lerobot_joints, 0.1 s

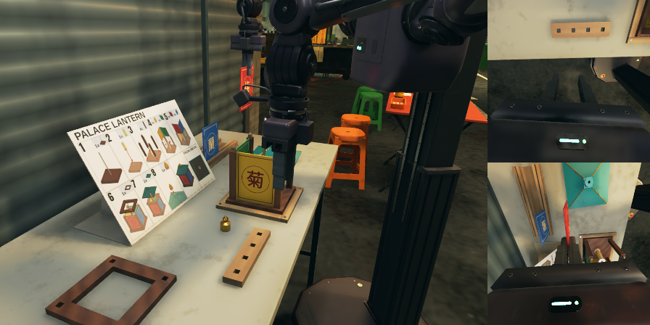R joints 142 57 -132 117 -82 23 80, 422 -290 1147, 1 -1 -100, -88 47 -1, 2. L joints 123 65 -133 110 -74 8 -83, 431 344 1031, 0 0 -100, -56 -83 0, 34. Torso joints 826. Base. Camera 577 909 1295, -11 -92 -37, -99 12 2
{"right_j1.pos": 141.7, "right_j2.pos": 57.2, "right_j3.pos": -132.3, "right_j4.pos": 117.3, "right_j5.pos": -81.6, "right_j6.pos": 23.1, "right_j7.pos": 79.7, "right_grip.pos": 2, "left_j1.pos": 123.4, "left_j2.pos": 65.5, "left_j3.pos": -133.2, "left_j4.pos": 110.5, "left_j5.pos": -73.9, "left_j6.pos": 7.8, "left_j7.pos": -83.1, "left_grip.pos": 31, "t1.pos": 825.8, "forward.pos": 0.0, "left.pos": 0.0, "turn_left.pos": 0.0}

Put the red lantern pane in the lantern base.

{"right_j1.pos": 141.5, "right_j2.pos": 53.4, "right_j3.pos": -127.4, "right_j4.pos": 125.5, "right_j5.pos": -79.0, "right_j6.pos": 26.4, "right_j7.pos": 92.7, "right_grip.pos": 0, "left_j1.pos": 123.4, "left_j2.pos": 65.5, "left_j3.pos": -133.1, "left_j4.pos": 110.5, "left_j5.pos": -73.9, "left_j6.pos": 7.8, "left_j7.pos": -83.1, "left_grip.pos": 31, "t1.pos": 825.4, "forward.pos": -0.1, "left.pos": 0.1, "turn_left.pos": 0.0}
